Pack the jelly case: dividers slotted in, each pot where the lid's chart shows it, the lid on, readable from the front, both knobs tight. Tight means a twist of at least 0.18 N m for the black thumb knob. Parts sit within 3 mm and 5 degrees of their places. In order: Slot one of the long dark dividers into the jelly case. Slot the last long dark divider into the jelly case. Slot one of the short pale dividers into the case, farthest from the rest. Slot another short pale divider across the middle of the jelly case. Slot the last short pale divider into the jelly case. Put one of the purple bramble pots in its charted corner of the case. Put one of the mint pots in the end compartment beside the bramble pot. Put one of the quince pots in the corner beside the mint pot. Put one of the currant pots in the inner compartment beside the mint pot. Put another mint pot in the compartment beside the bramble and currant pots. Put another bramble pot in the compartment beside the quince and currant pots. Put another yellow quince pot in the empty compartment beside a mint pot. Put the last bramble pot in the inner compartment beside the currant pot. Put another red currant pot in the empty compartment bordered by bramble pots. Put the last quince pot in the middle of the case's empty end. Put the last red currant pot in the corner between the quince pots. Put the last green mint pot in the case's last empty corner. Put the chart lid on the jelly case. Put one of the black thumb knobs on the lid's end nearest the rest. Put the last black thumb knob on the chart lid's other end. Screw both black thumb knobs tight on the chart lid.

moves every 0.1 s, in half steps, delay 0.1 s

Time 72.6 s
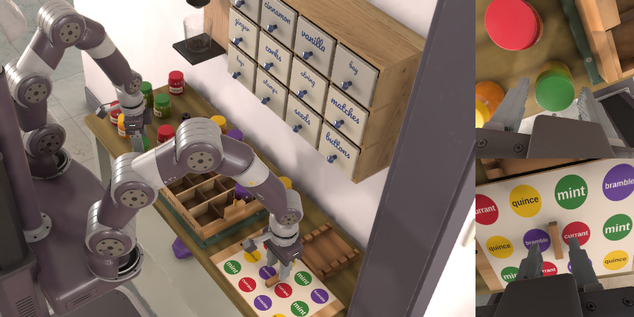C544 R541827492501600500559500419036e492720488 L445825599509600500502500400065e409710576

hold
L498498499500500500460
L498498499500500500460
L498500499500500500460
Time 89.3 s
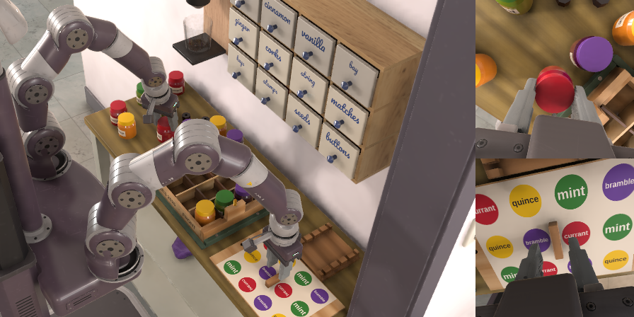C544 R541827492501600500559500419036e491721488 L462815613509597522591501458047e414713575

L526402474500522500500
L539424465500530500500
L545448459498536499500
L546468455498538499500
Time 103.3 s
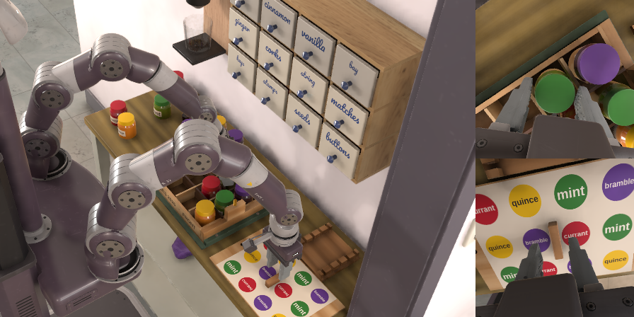C544 R541827492501600500559500419036e491721488 L510824569533594496487500401057e438725566

L498488499
L498472499
L487454511
L467436528
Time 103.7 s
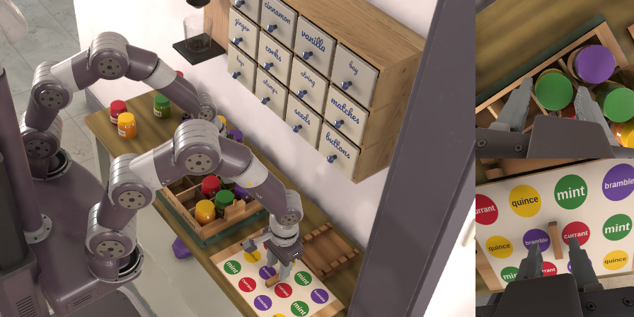C544 R541827492501600500559500419036e491721488 L510820569533594496487500401057e437723566

L460444553
L465472581499500502500
L484498600
L511512607501500502500
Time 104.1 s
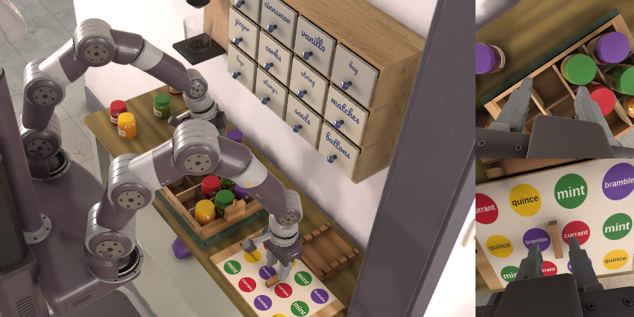C544 R541827492501600500559500419036e491721488 L503811583533594495486499401057e429718570

L528518606501500502500
L536518602
L532514586
L524510561
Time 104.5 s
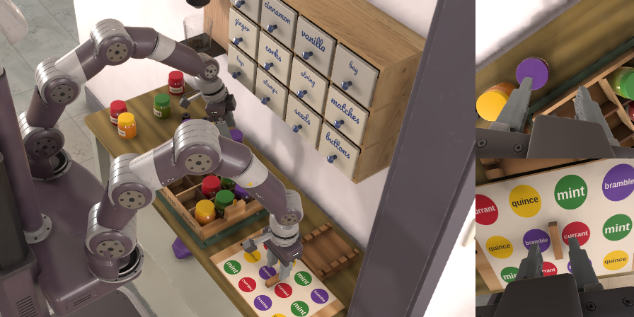C544 R541827492501600500559500419036e491721488 L510815605531595495486499401057e436725581

L512506537
L504502516
hold
hold
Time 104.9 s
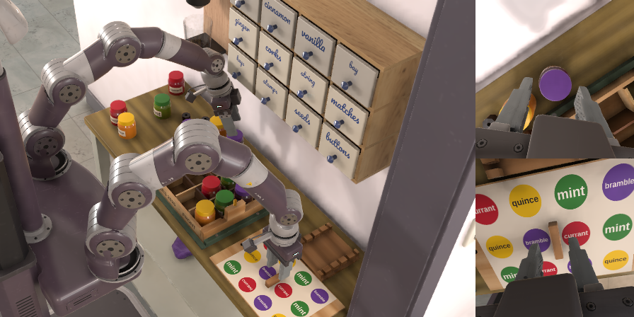C544 R541827492501600500559500419036e491721488 L512816611532595495486499401057e439729586

L501506498500500500508
L501516496
L501528496
L501538498
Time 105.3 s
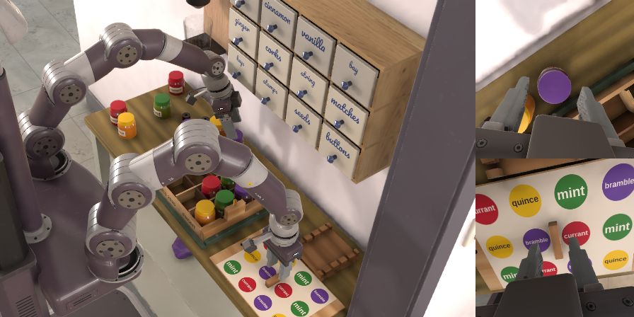C544 R541827492501600500559500419036e491721488 L513820611531595495486499401065e441731587

L499532498
L498520499
L496510499
hold
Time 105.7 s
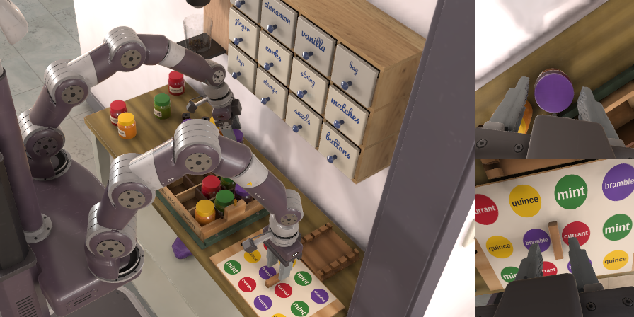C544 R541827492501600500559500419036e491721488 L513825610531595495486499401065e442733587

hold
hold
L499498502500500500460
L498498501500500500460
L498498499500500500460
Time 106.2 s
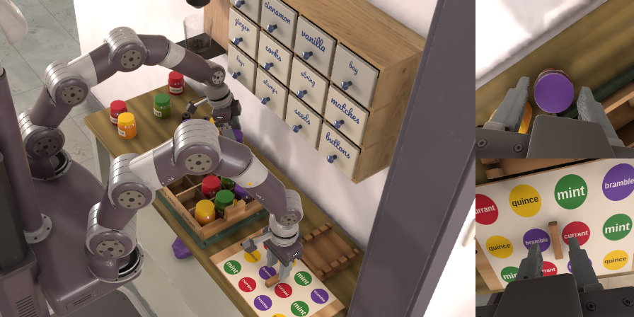C544 R541827492501600500559500419036e491721488 L513825610531595495486499401047e442734587

L498498499500500500490
L498498499500500500490
L498498501500500500490
L498490501
L498474499
L493448494
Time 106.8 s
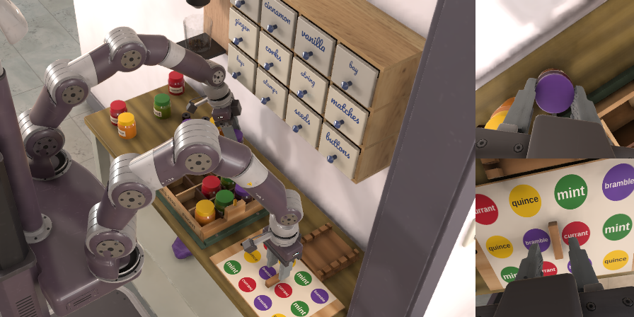C544 R541827492501600500559500419036e491721488 L513825610531595495486499401047e442733587

L485422485
L471416469
L453432447
L438456431500502500500
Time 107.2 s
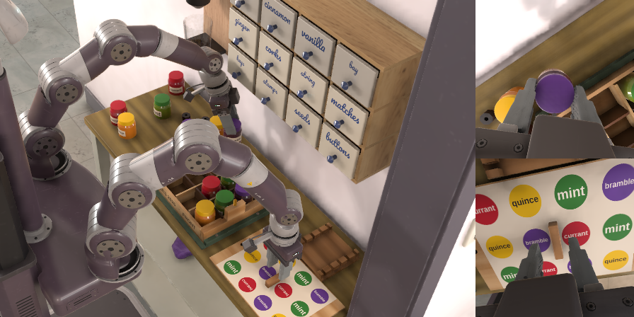C544 R541827492501600500559500419036e491721488 L509809606532595496487500401047e433722581

L432480423
L430494418
L428500417
L428502417498502501500
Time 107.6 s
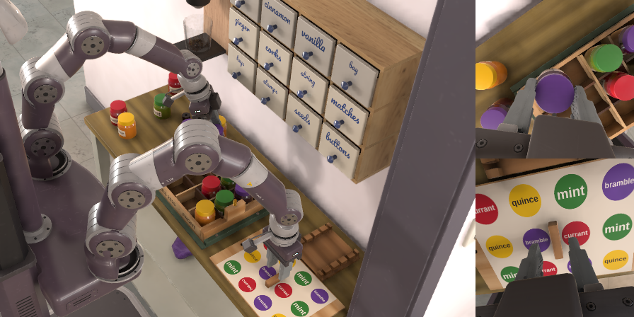C544 R541827492500600500559500419036e491721488 L497806591532595496486500401047e423715573

L428504415
L433504413
L445506408499502502500
Re500502500 L471508405498504501500e487488473
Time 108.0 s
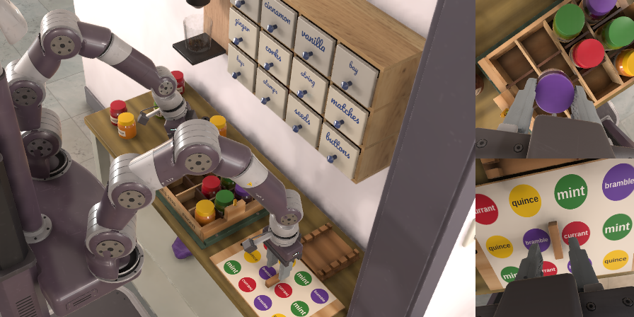C544 R541827492501600500559500419036e491721488 L482807573532595496485500401047e410710565

L502512405498506501500e515496475
L522512423e533504480
L529508450498502499500
L522502475
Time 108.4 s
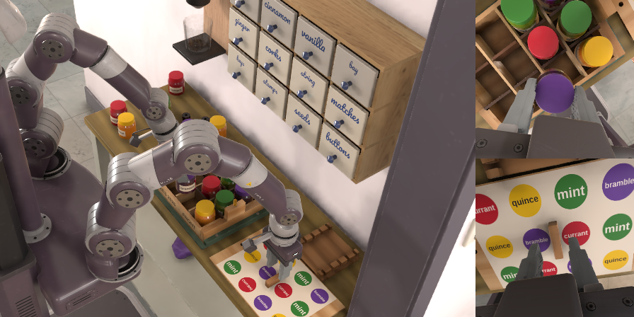C544 R541827492501600500559500419036e491721488 L481809554530595495483500401047e411709559

L509500490
hold
hold
hold
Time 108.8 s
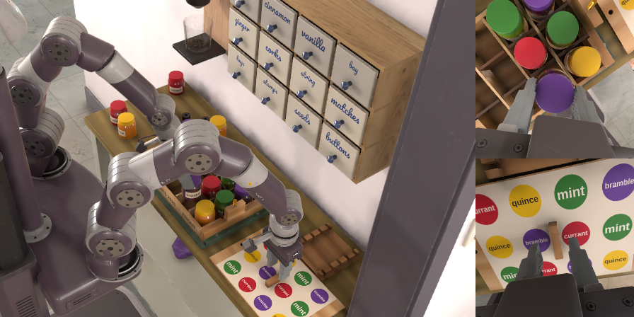C544 R541827492501600500559500419036e491721488 L485810551531595494483500402047e414710558

L498508499500502500500
L498520499
L498526499
L498530499
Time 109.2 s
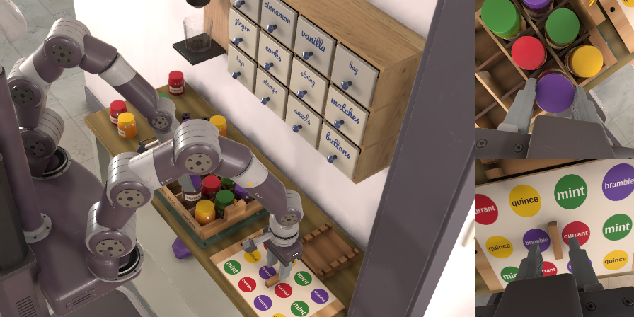C544 R541827492501600500559500419036e491721488 L485813551531595494482500402047e416710558

L496538501
L498542501
L498532501
L498518499
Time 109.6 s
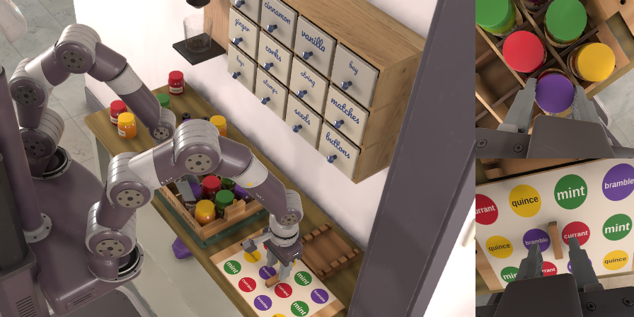C544 R541827492501600500559500419036e491721488 L485822551530595494482500402047e421714558

L496508499
hold
hold
hold
L496502501500500500511
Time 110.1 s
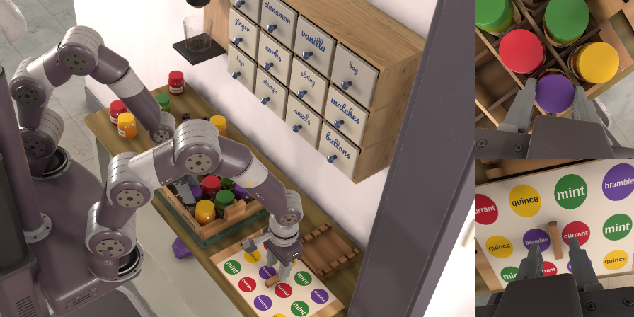C544 R541827492501600500559500419036e491721488 L485823551531595494482500402047e423715558

hold
hold
hold
L498494499
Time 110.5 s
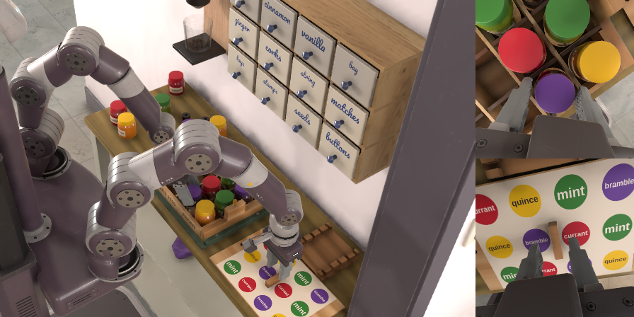C544 R541827492501600500559500419036e491721488 L485824551531595494482500402058e423715558

L498480499
L498462506500498500500
L502448530500490500500
L509442557499478502500
